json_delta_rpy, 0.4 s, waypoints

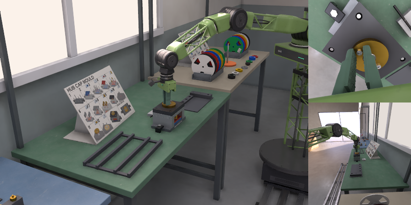R 1139 278 115, 0 0 -100, 13 -99 0, 15. Base. Camera 1748 1817 788, -31 -88 -37, -94 34 -2

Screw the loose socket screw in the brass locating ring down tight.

{"arm": {"position": {"x": 0.2, "y": -0.1, "z": -0.1}, "rotation": {"roll": 0.0, "pitch": 0.0, "yaw": 38.2}}, "base": {"forward": 0.1, "left": -0.1, "turn_left": 0.0}}
